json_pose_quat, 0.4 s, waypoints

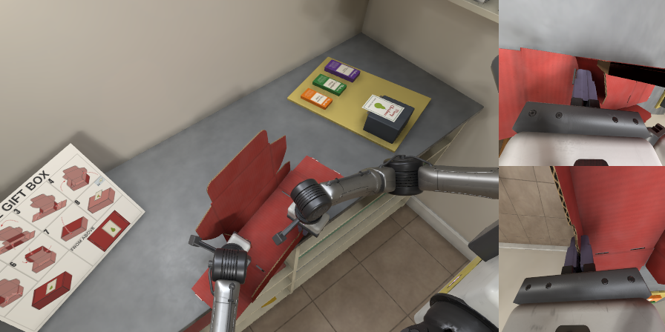R 388 146 57, 1 -1 -100, 97 26 0, 3. L 466 339 46, 48 -25 -84, 25 -88 40, 0. Base. Camera 170 409 880, 49 -26 -83, -57 -82 -8
{"right": {"position": [0.388, 0.146, 0.057], "rotation": [0.005, 0.609, 0.793, -0.002], "gripper": 0.003}, "left": {"position": [0.466, 0.339, 0.046], "rotation": [0.173, 0.944, 0.172, 0.221], "gripper": 0.000}, "base": [0.000, 0.000, 0.000]}

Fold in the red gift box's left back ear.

{"right": {"position": [0.388, 0.146, 0.054], "rotation": [0.005, 0.610, 0.793, -0.002], "gripper": 0.000}, "left": {"position": [0.476, 0.311, 0.051], "rotation": [0.039, 0.972, 0.142, 0.182]}}
